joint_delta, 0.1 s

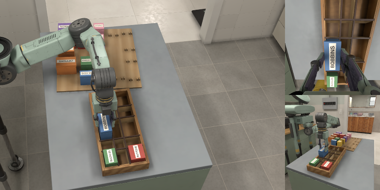R joints -12 106 74 98 -109 -104 0, 601 -310 984, 0 0 -100, 100 0 0, 43. Torso joints 607. Base. Camera 462 -1129 2136, 21 61 -76, 97 -23 8

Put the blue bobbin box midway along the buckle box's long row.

R497485509514513510496492 B500500500
